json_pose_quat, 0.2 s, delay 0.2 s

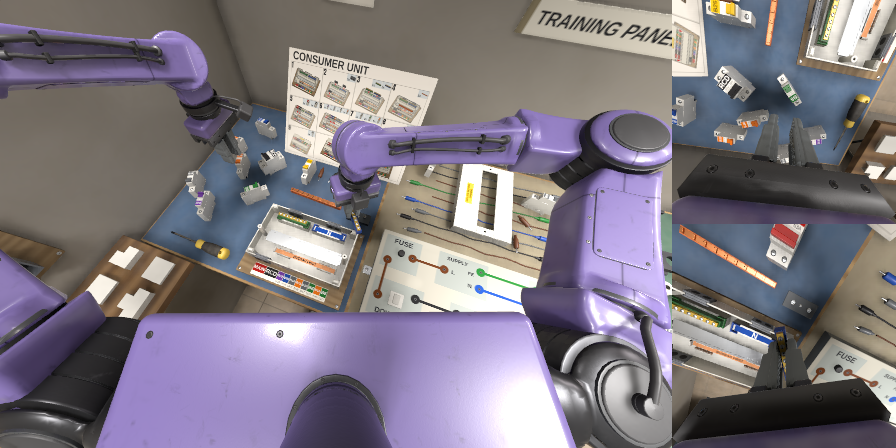R 388 -41 130, 0 0 -100, 28 -96 0, 12. L 520 261 186, 0 0 -100, -93 36 0, 19. Base. Head 0 64. Camera 112 0 615, 44 0 -90, -1 -100 0
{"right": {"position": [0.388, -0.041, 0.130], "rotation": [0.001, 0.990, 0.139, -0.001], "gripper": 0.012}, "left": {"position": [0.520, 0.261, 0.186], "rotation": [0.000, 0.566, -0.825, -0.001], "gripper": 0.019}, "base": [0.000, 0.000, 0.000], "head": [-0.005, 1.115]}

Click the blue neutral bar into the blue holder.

{"right": {"position": [0.376, 0.013, 0.125], "rotation": [-0.002, 0.885, 0.466, 0.000], "gripper": 0.000}, "left": {"position": [0.520, 0.262, 0.186]}}
